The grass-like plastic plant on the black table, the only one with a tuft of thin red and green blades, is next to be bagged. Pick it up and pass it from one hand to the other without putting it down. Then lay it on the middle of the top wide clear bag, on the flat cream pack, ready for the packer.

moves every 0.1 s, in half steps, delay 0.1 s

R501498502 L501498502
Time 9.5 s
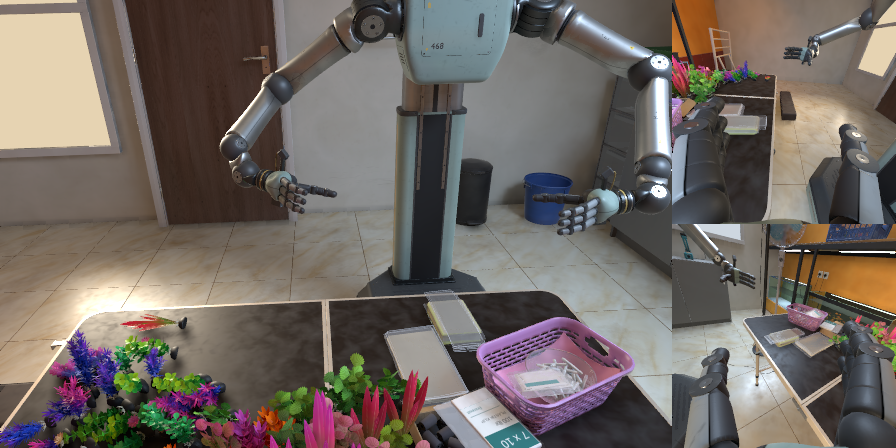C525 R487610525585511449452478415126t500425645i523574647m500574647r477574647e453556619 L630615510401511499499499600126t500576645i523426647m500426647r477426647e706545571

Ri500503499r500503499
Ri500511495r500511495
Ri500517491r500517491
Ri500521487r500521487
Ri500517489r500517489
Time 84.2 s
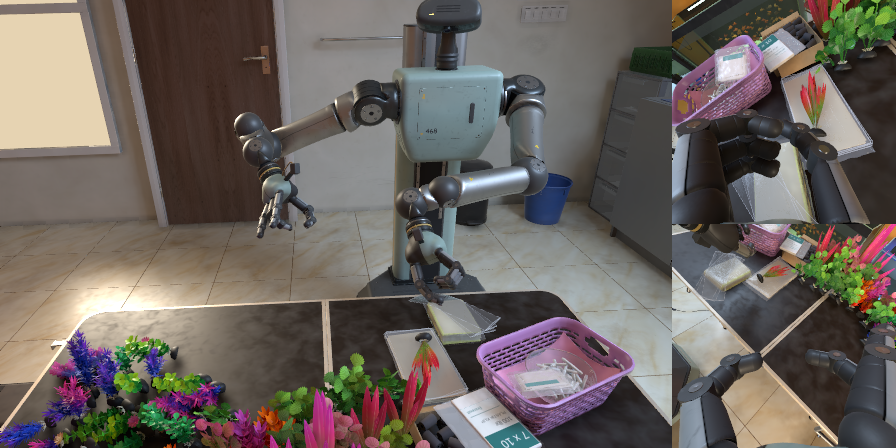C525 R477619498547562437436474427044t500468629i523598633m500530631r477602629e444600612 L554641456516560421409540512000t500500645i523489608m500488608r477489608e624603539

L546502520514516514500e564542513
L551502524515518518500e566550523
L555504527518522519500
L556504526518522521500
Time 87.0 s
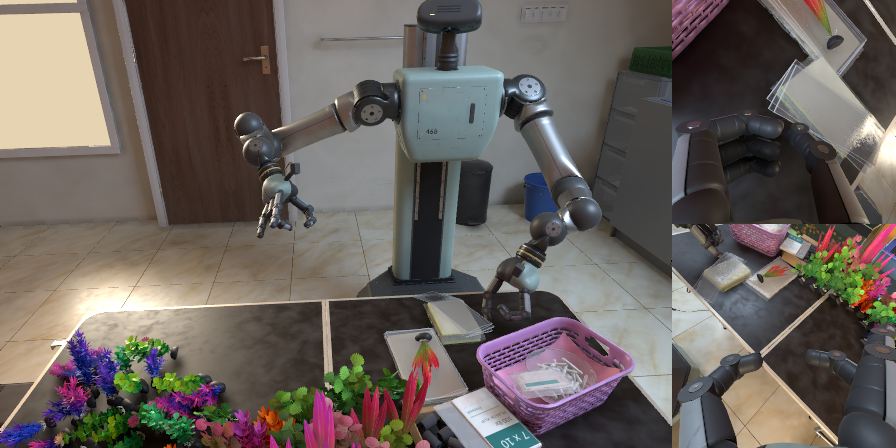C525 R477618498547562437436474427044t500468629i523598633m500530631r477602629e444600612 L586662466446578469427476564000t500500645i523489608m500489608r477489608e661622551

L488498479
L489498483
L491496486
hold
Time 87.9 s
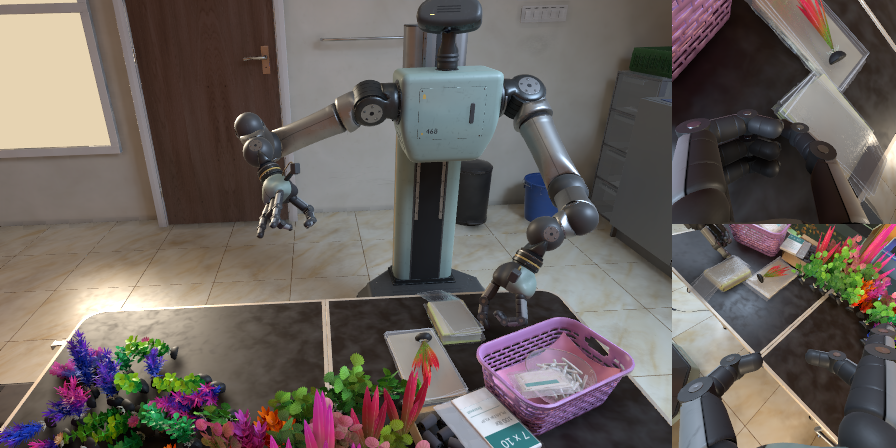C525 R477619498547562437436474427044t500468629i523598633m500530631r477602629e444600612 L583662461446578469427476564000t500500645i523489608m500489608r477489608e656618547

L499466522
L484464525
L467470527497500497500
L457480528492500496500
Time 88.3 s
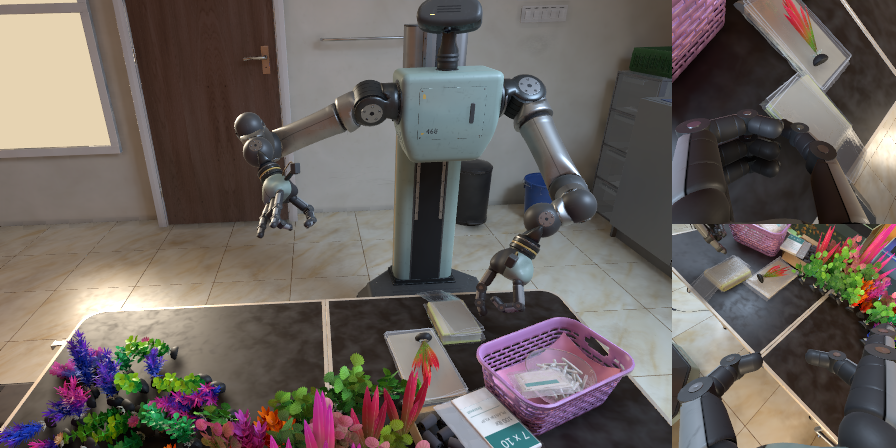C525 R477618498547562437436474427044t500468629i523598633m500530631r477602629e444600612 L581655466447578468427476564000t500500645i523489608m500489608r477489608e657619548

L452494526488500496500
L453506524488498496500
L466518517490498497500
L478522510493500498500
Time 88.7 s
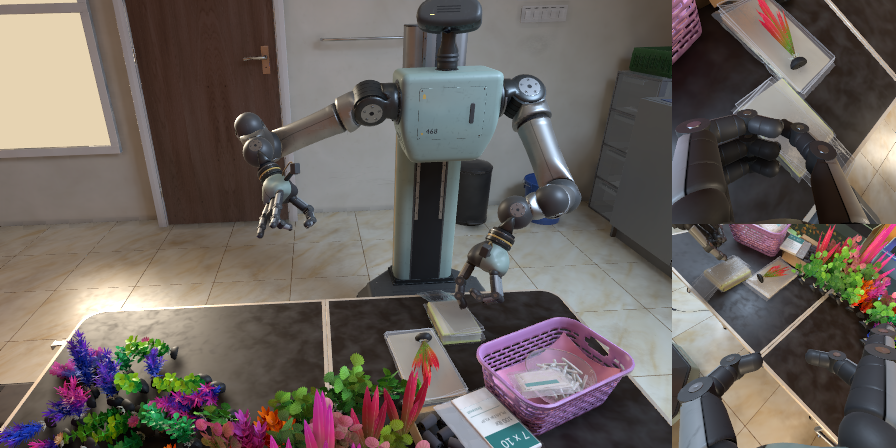C525 R477619498547562437436474427044t500468629i523598633m500530631r477602629e444600612 L571655471450577462426484565000t500500645i523489608m500489608r477489608e654623551

L489522506
L497516503
L501510502
hold
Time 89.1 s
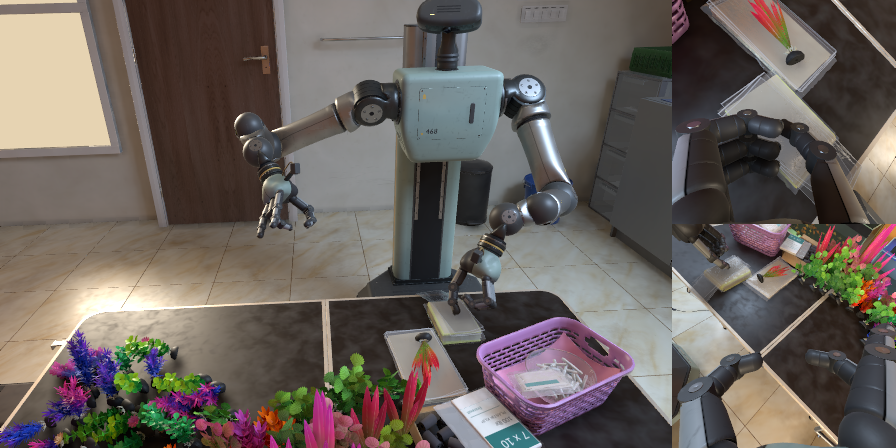C525 R477618498547562437436474427044t500468629i523598633m500530631r477602629e444600612 L568659471450577460426486566000t500500645i523489608m500489608r477489608e653626553

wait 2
L501502502
L501506502
hold
Lt500501500
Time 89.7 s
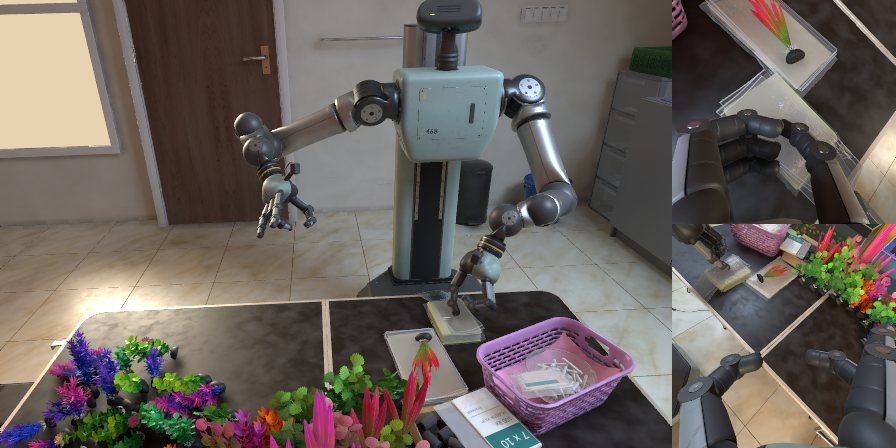C525 R477618498547562437436474427044t500468629i523598633m500530631r477602629e444600612 L568660471450577460426486566000t500500645i523489608m500489608r477489608e653626554

hold
Lt500501500
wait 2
L500500496
L501500491
L503500486
L503500484
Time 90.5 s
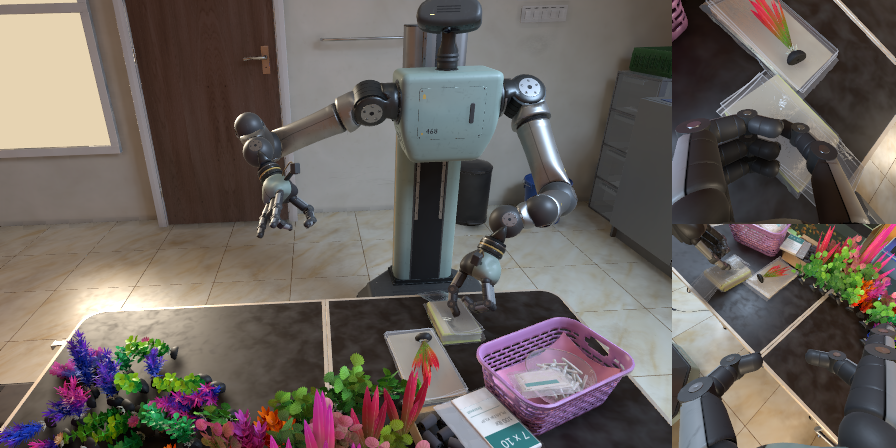C525 R477618498547562437436474427044t500468629i523598633m500530631r477602629e444600612 L568660470450577460426486566000t500500645i523489608m500489608r477489608e653626553

L502500482
L502500482
L503500484
L503500486
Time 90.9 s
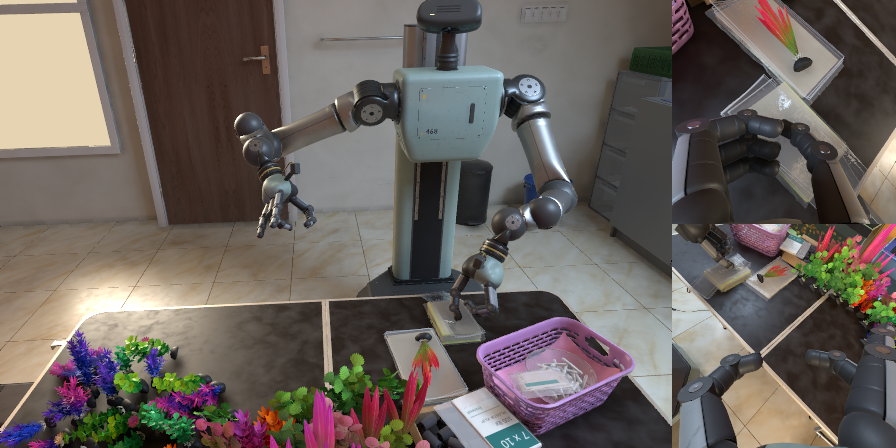C525 R477618498547562437436474427044t500468629i523598633m500530631r477602629e444600612 L569660467450577460426486566000t500500645i523489608m500489608r477489608e651624551

L502500489
L503500490
L502500495
hold
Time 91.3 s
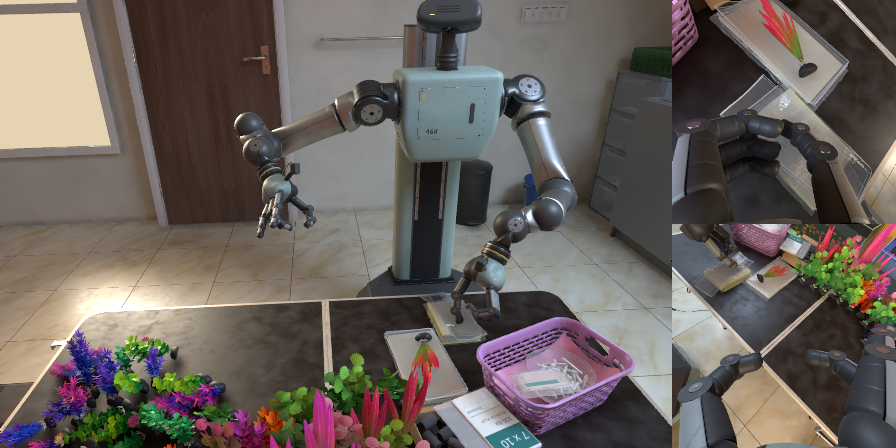C525 R477618498547562437436474427044t500468629i523598633m500530631r477602629e444600612 L569660464450577460426486566000t500500645i523489608m500489608r477489608e651622550

hold
hold
L503482501
L505464502
L513448512495500498500t500499500e515490494
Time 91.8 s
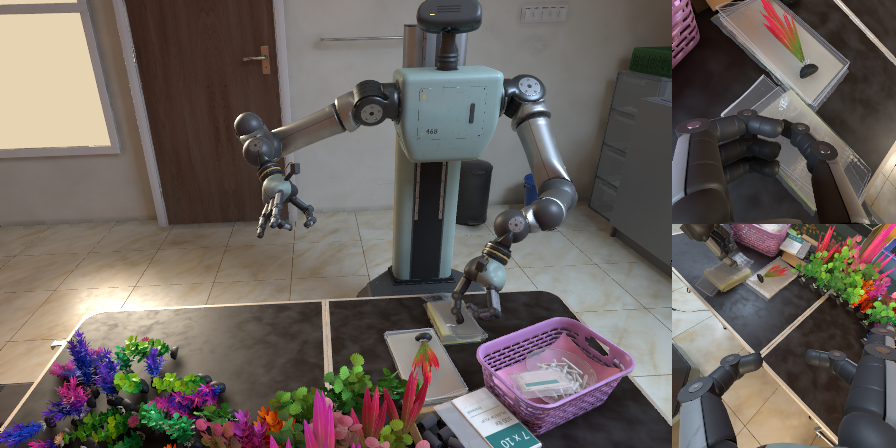C525 R477619498547562437436474427044t500468629i523598633m500530631r477602629e444600612 L569659464450577460426486566000t500500645i523489608m500489608r477489608e651622549

L527440526490500497500e531498503
L548442544483500495500
L560450555481500494500
L566450559478500493500
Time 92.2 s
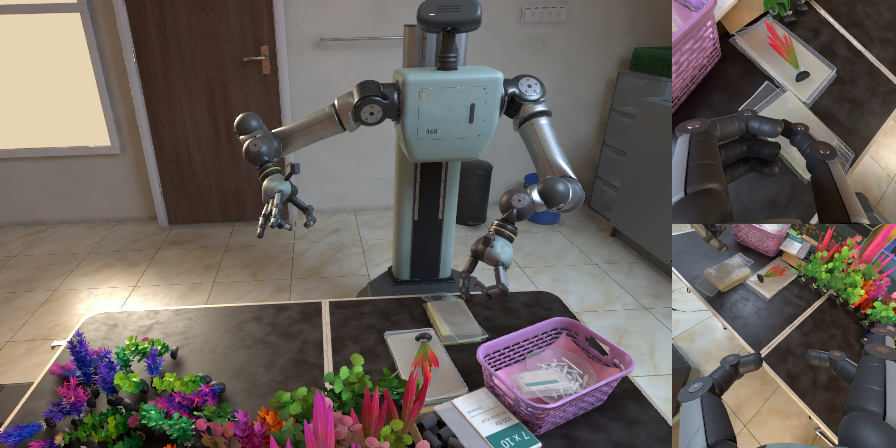C525 R477619498547562437437475427044t500468629i523598633m500530631r477602629e444600612 L575647469452575454426493566000t500500645i523489608m500489608r477489608e657622551

L567448561476502492500
L565452561476502492500
L567452561478500493500e569500538
L564454558481500494500e574488534
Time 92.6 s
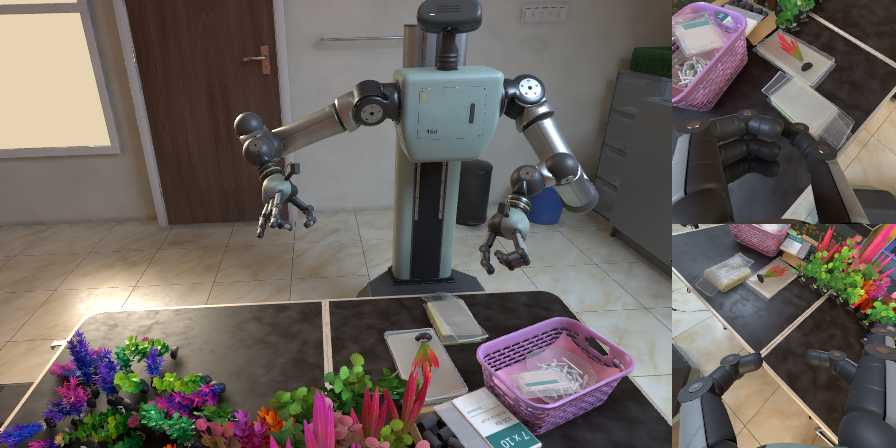C525 R477619498547562437436475427044t500468629i523598633m500530631r477602629e444600612 L589636481456568442426509567000t500499645i523489608m500489608r477489608e672626560

L557458550481502494500
L545466541485502495500e541500532
L534474530488500496500e520506525
L521486518e510506516
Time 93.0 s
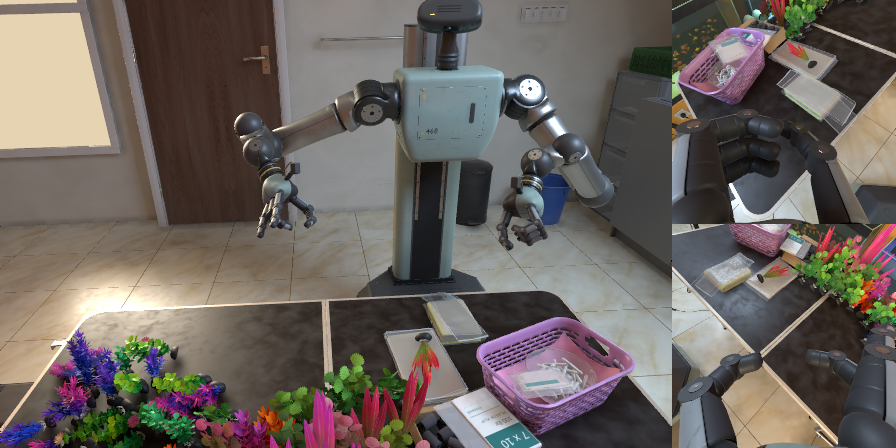C525 R477618498547562437437474427044t500468629i523598633m500530631r477602629e444600612 L601627492458561433427521565000t500499645i523489608m500489608r477489608e685625568

hold
hold
hold
Lt500501501m500500501r500500501
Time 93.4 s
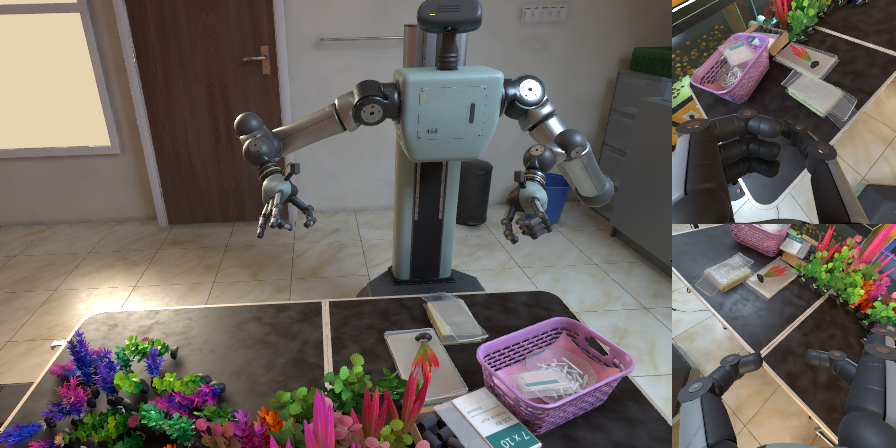C525 R477619498547562437436475427044t500468629i523598633m500530631r477602629e444600612 L604626494459560431427524564000t500499645i523489608m500489608r477489608e686626570

Lt500511504i500496511m500497511r500496511
Lt500536508i500480531m500480531r500480531
Lt500554506i500454538m500454538r500454538
Lt500564497i500444526m500444526r500444526
Lt500550492i500460509m500460509r500459509
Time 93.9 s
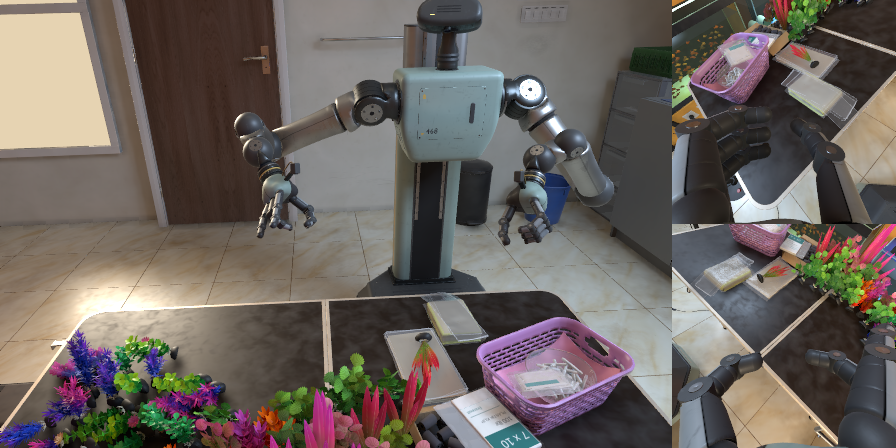C525 R477618498547562437436474427044t500468629i523598633m500530631r477602629e444600612 L604626494459560431427524564058t500535654i523460645m500459645r477460645e686626570

hold
Li500491498m500491498r500491498
hold
Lm500496499
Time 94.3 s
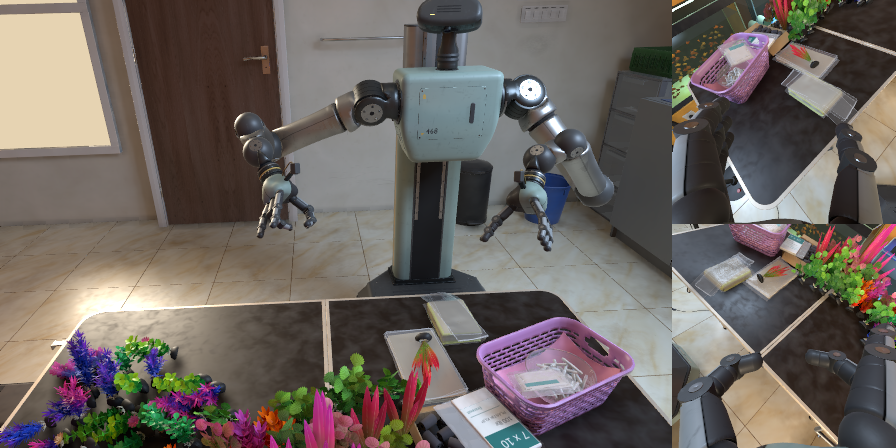C525 R477619498547562437436474427044t500468629i523598633m500530631r477602629e444600612 L604626494459560431427524564126t500574646i523430647m500430647r477430647e686626570

hold
hold
hold
hold
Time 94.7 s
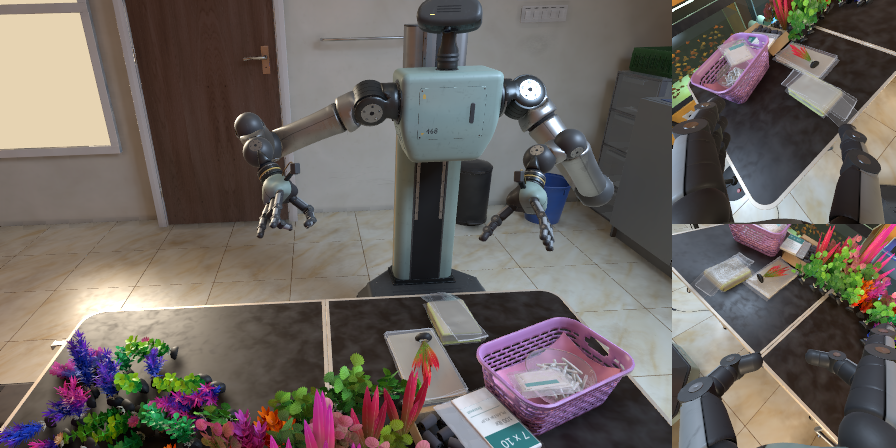C525 R477619498547562437436474427044t500468629i523598633m500530631r477602629e444600612 L604626494459560431427524564126t500575645i523427647m500426646r477426647e686626570

hold
hold
hold
hold
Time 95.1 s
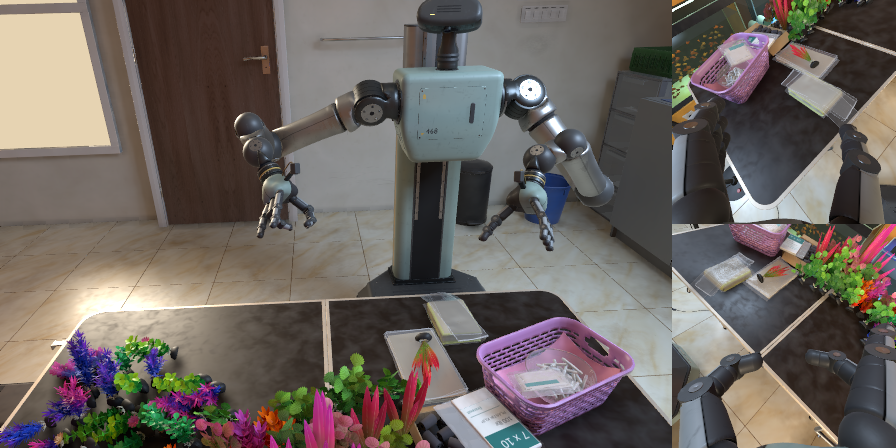C525 R477619498547562437436474427044t500468629i523598633m500530631r477602629e444600612 L604626494459560431427524564126t500576645i523426647m500426646r477426647e686626570

done
